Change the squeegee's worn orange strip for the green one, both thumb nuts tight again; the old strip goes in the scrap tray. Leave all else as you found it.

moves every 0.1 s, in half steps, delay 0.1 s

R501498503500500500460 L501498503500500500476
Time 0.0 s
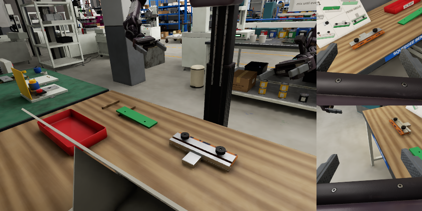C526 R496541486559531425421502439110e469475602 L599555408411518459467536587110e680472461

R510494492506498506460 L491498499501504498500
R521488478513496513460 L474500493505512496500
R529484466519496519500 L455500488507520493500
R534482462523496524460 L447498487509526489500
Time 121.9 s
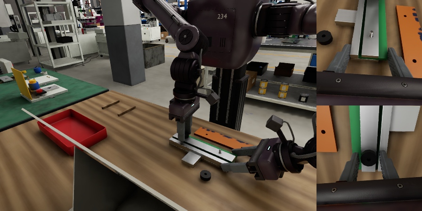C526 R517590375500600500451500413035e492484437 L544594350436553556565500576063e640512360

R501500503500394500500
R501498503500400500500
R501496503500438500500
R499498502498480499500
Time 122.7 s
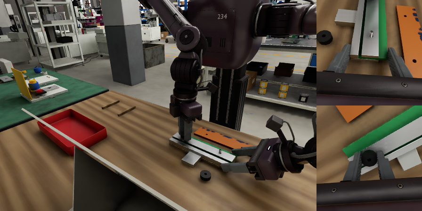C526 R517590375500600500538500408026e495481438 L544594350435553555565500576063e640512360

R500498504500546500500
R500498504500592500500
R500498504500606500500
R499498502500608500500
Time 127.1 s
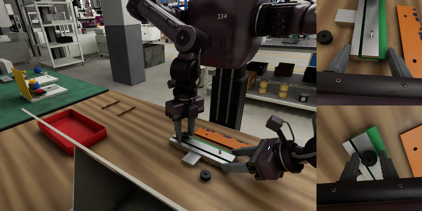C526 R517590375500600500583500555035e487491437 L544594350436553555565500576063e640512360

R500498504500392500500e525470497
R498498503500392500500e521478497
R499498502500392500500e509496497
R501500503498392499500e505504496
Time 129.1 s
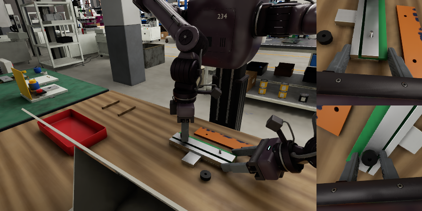C526 R517590375500600500502500400035e492484437 L544594350436553555565500576063e640512360

R501498503500440500500
R501498503500480500500
hold
hold
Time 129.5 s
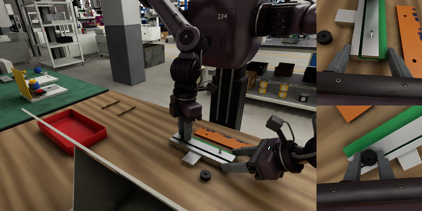C526 R517590375500600500538500408027e495481437 L544594350436553556565500576063e640512360

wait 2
R501498503500546500500
R501498503500592500500
R501498503500608500500
R499498502500608500500
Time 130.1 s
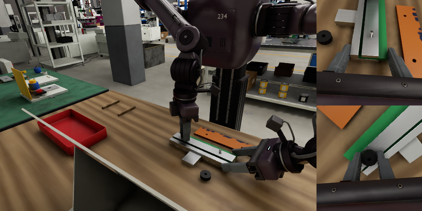C526 R517590375500600500505500400027e492484437 L545594350436553556566500575063e640512360

R499498502500608500500
R501498503500608500500
R501498503500608500500
R501498503500608500500
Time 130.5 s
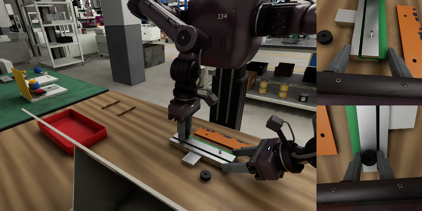C526 R517591375500600500437500422027e488491437 L544594350436553555565500576063e640512360

R500498504500608500500
R500498504500608500500e499514497
R498498503499608502500e505504496
R499498502499606502500e505506496
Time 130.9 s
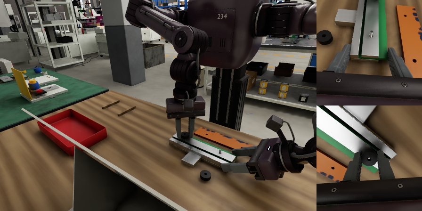C526 R517591375500600500400500504027e485496437 L544594350436553555565500576063e640512360

R499498502500608500500e504502498
R498498503500608500500e508498495
R500498504499608502500e505502496
R500498504500608500500e505504496
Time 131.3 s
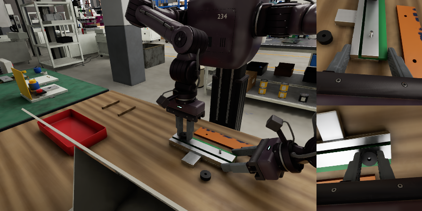C526 R517591375500600500435500576027e485497437 L544594350435553555565500576063e640512360

R500498504500608500500e509504494
R500498504500608500500e509502494
R500498504500608500500e508498495
R500498504500608500500e509502494
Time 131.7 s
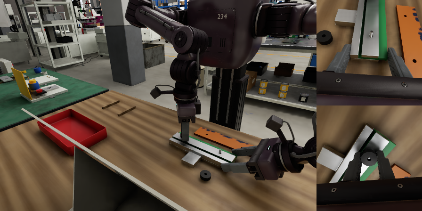C526 R517591375500600500513500599027e485497438 L544594350436553555565500576063e640512360

R500498504500608500500e505504496
R498498503500608500500e505504496
R500498504500608500500e508500495
R500498504500608500500e508500495
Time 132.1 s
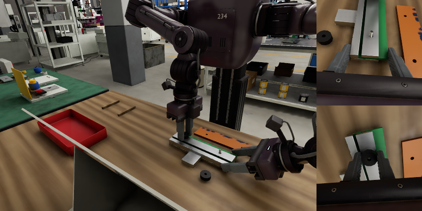C526 R517591375500600500582500558027e485497437 L544594350436553555565500576063e640512360

R500498504500608500500e506508494
R500498504500608500500e502510497
R500498504500608500500
R500498504500600500510e499520497
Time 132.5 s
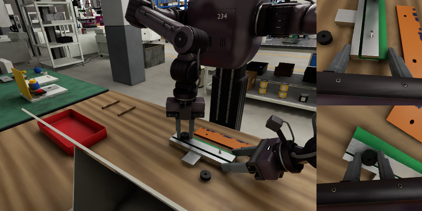C526 R517591375500600500598500479027e485497437 L544594350436553556566500576063e640512359

R501498503500560500508
R499498502500520500500
hold
R501498503500500500500
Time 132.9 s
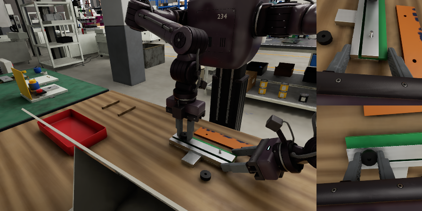C526 R517591375500600500577500436027e484500437 L544594350436553556565500576063e640512360

hold
R501498503500492500500
R500498504500454500500
R500498504500414500500
